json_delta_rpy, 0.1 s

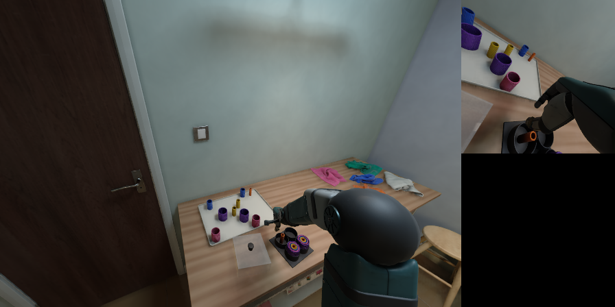R 560 -21 883, 4 -1 -100, 100 -7 4, 13, tips 15 27 124, 15 67 125, 6 43 74. Base. Camera 31 177 1530, 90 4 -44, 4 -100 0

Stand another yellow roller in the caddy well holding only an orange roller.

{"arm": {"position": {"x": 13.3, "y": 19.0, "z": 0.5}, "rotation": {"roll": -0.1, "pitch": 0.0, "yaw": 2.1}}}
